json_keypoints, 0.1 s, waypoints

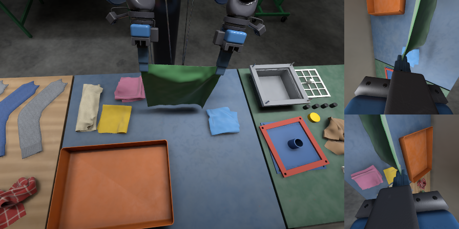R 401 -60 295, 55 0 -83, 83 0 55, 2. L 402 192 294, 51 -9 -85, -86 1 -52, 2. Base. Camera 738 10 704, -39 5 -92, 0 100 6
{"right": {"points": [334.9, -59.5, 394.8, 391.9, -59.8, 288.6, 410.2, -59.8, 300.7]}, "left": {"points": [340.4, 202.2, 396.6, 392.8, 192.0, 288.6, 411.5, 191.8, 300.0]}, "base": [0.0, 0.0, 0.000]}

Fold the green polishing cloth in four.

{"right": {"points": [335.1, -59.3, 395.7, 393.0, -59.0, 290.1, 409.9, -59.1, 301.3]}, "left": {"points": [340.0, 202.9, 396.5, 393.5, 191.9, 289.2, 410.7, 191.7, 299.7]}, "base": [0.2, 0.0, 0.000]}
